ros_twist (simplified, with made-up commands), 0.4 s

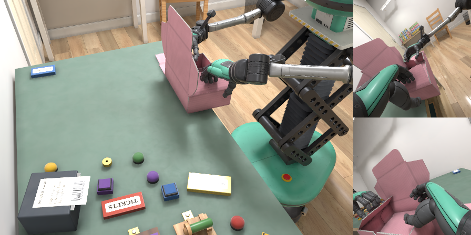R 502 -99 880, 24 94 -24, 91 -13 38, 48, tips 14 16 124, 21 78 126, 4 79 125, -12 79 122, -28 81 109. L 482 112 891, 4 -28 -96, -16 94 -29, 47, tips 15 -13 125, 21 -75 124, 4 -76 125, -12 -81 122, -28 -84 110. Base. Camera 886 798 1482, -26 -69 -68, -93 36 0

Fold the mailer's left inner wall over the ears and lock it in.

right_twist: {linear: {x: 0.000, y: 0.000, z: 0.000}, angular: {x: 0.00, y: 0.00, z: 0.00}}
right_gripper: {position: 0.053}
right_thumb: {thumb_x: 0.002, thumb_y: -0.003, thumb_z: 0.000}
right_index: {index_x: 0.000, index_y: 0.000, index_z: 0.000}
right_middle: {middle_x: 0.000, middle_y: 0.000, middle_z: 0.000}
right_ring: {ring_x: 0.000, ring_y: 0.000, ring_z: 0.000}
right_little: {little_x: 0.001, little_y: 0.000, little_z: 0.002}
left_twist: {linear: {x: 0.034, y: -0.028, z: -0.078}, angular: {x: 0.46, y: 0.04, z: -0.31}}
left_gripper: {position: 0.047}
left_thumb: {thumb_x: 0.000, thumb_y: -0.007, thumb_z: -0.002}
left_index: {index_x: 0.000, index_y: 0.015, index_z: 0.001}
left_middle: {middle_x: 0.000, middle_y: 0.004, middle_z: -0.001}
left_ring: {ring_x: 0.000, ring_y: 0.009, ring_z: 0.000}
left_little: {little_x: -0.001, little_y: 0.010, little_z: -0.001}
cmd_vel: {linear: {x: 0.000, y: 0.000}, angular: {z: 0.000}}
